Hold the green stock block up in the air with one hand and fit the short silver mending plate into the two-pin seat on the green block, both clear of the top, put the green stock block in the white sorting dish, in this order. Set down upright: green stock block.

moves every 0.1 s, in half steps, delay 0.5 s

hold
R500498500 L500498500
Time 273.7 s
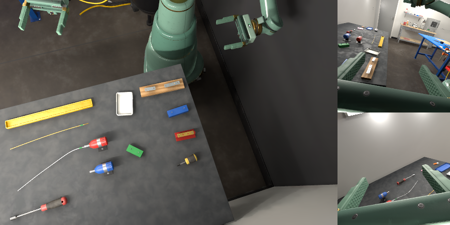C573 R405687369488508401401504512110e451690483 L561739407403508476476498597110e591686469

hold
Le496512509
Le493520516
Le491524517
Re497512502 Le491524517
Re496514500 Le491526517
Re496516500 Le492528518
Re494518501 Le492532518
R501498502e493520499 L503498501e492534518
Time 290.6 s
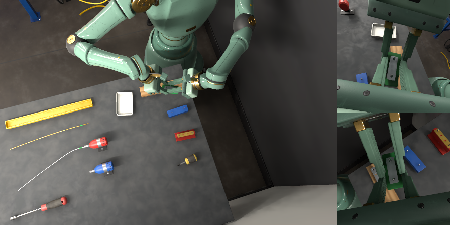C573 R508768356559581496493500400030e415743392 L510763356423563505506500600024e585735418

L550466511501488497508
L570468518501480493500
L580474524500476491506e610484527
L577480526501476493500
L566484523502480495500
L546488516502484495500
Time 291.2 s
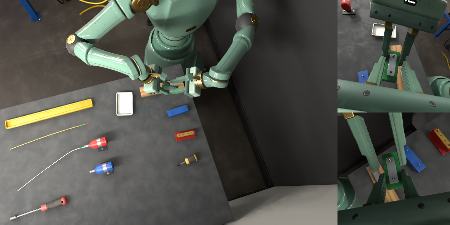C573 R508768356559581496493500400030e415744392 L515759357423564502503500600042e594733418

L529492511501490497500
hold
L504496502500500500503
hold
hold
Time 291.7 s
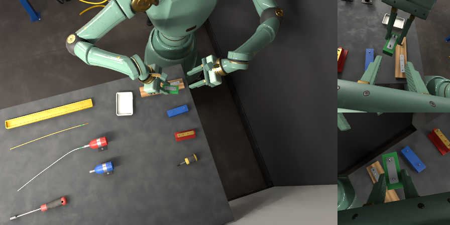C573 R508768356559581496493500400030e415743392 L534753362429569487483500599048e616730425

hold
hold
R490498499499508498500e495506512
R477502497499518498500e487512526
R460508495500530500500 L499500503
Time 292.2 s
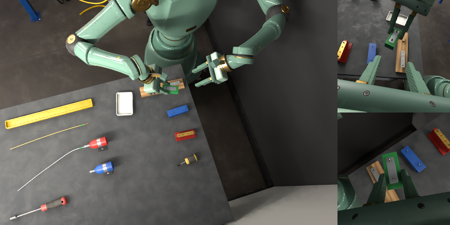C573 R508768356559581496493500400030e415743392 L536752363430569485480500598051e618729426

R448510490500540500500
R435512486500548500500
R426514487500554500500
R421516487500556500500
R421516487500558500500
R421516487500558500500
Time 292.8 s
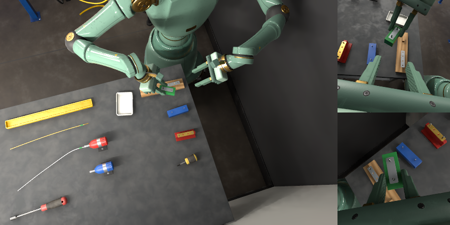C573 R502769355557581486477500403030e411748400 L536753363430569485480500598051e618729426

R421516487500558500500
R420516488500556500500
R421516490500556500500
R429524497500550500500
R441530501500540500500
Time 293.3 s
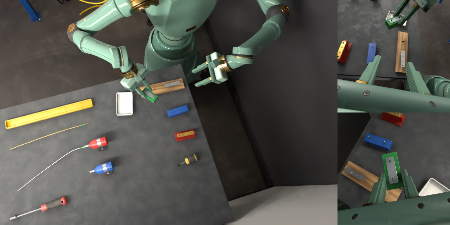C573 R482774351544581460433500426030e409760419 L536753363430569486480500598051e618729426

R465530506500522500500e498502538
R484526509e496496530
R497516506
hold
hold
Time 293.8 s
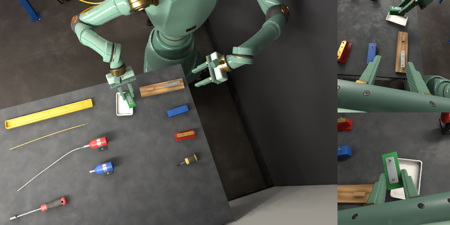C573 R462780349521581445406500465030e410765432 L536753363430569485480500598051e618729426

hold
R502510503497500499500
R502524503497502499500
R501532502
R501532502
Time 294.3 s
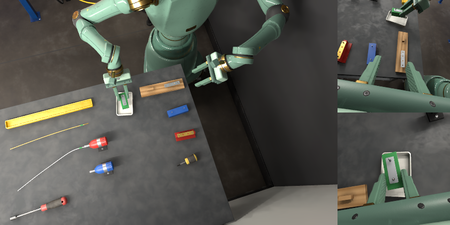C573 R459785350517581444404500471030e410764436 L536753363430570485480500598051e618729426

R499522503
R499510503
R501502502
hold
hold
